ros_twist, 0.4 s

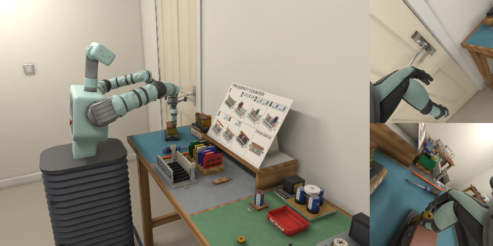R 503 4 97, 1 0 -100, -45 -89 0, 17, tips 14 22 105, 18 51 105, 3 52 105. L 562 416 147, 0 0 -100, -100 0 0, 66, tips 13 0 104, 18 -78 105, 3 -79 106. Base. Camera -76 -1472 658, 38 86 -33, 91 -41 -2

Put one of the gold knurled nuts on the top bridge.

right_twist: {linear: {x: 0.000, y: 0.003, z: -0.002}, angular: {x: 0.00, y: 0.01, z: -2.00}}
right_gripper: {position: 0.002}
right_thumb: {thumb_x: 0.000, thumb_y: 0.000, thumb_z: 0.000}
right_index: {index_x: 0.000, index_y: 0.000, index_z: 0.000}
right_middle: {middle_x: 0.000, middle_y: 0.000, middle_z: 0.000}
left_twist: {linear: {x: -0.001, y: -0.001, z: 0.001}, angular: {x: 0.00, y: 0.00, z: 0.00}}
left_gripper: {position: 0.066}
left_thumb: {thumb_x: 0.000, thumb_y: 0.000, thumb_z: 0.000}
left_index: {index_x: 0.000, index_y: 0.000, index_z: 0.000}
left_middle: {middle_x: 0.000, middle_y: 0.000, middle_z: 0.000}
cmd_vel: {linear: {x: 0.000, y: -0.001}, angular: {z: -0.001}}
